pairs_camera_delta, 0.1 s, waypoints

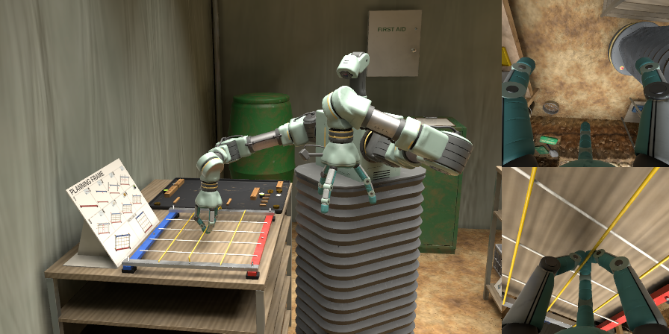R -157 224 1862, -7 97 24, 99 9 -10, 0, tips 0 -7 146, 6 3 146, -6 4 146. L 224 80 1307, 2 97 26, -43 -22 87, 142, tips 0 82 147, 71 -41 147, -71 -41 147. Base. Camera 743, -2 -97 -26

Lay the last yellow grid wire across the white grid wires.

R: position x=+0 y=+8 z=+2 rotation rx=+0.3 ry=+0.3 rz=-0.6 thumb thumb_x=+0 thumb_y=+6 thumb_z=-3 index index_x=-7 index_y=-4 index_z=-4 middle middle_x=+7 middle_y=-4 middle_z=-4 | L: position x=+0 y=+1 z=-1 rotation rx=-0.1 ry=+0.0 rz=+0.0 | base forward=+0 left=+0 turn_left=+0.0
